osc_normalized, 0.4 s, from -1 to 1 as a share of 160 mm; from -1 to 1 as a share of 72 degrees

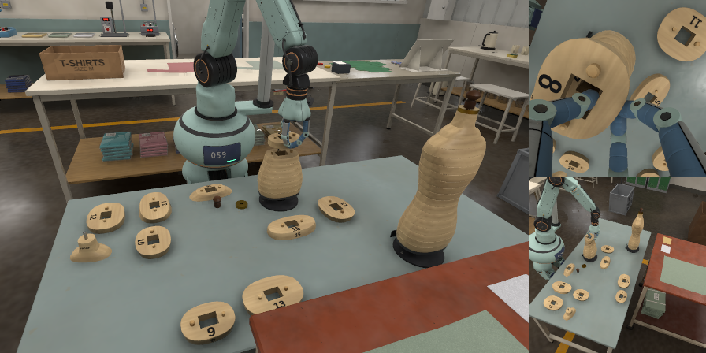R 318 169 234, -5 0 -100, 99 10 -5, 14, tips 0 -31 146, 6 5 145, -6 5 144. Base. Camera 1165 -206 635, -82 28 -49, 31 95 3

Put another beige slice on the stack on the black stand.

[0.007, -0.066, -0.057, -0.001, -0.001, -0.038, 1.00, 0.000, 0.000, 0.000, 0.009, 0.003, 0.007, -0.007, -0.004, 0.000, 0.000, 0.000, 0.000]
